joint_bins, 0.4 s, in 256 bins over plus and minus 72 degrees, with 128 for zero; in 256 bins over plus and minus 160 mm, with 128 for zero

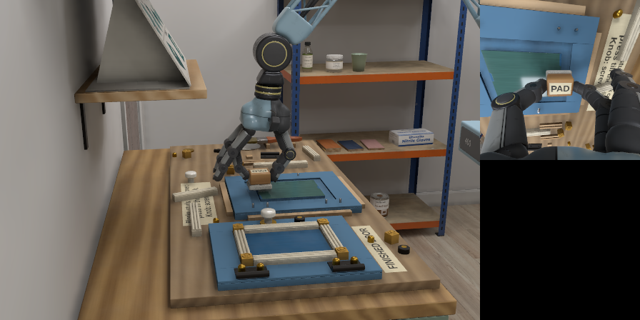R joints 0 29 3 112 -1 34 -3, 693 30 85, 11 2 -99, 99 11 11, 42, tips 0 -34 175, 30 100 175, 0 31 177, -30 94 176. Torso joints 529. Base. Camera 743 1292 507, 0 -95 -30, -100 1 -1

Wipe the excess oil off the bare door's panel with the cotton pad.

128 129 128 129 128 126 128 46 128 128 128 128 128 128 128 128 128 128 128 128 128 128 128 128
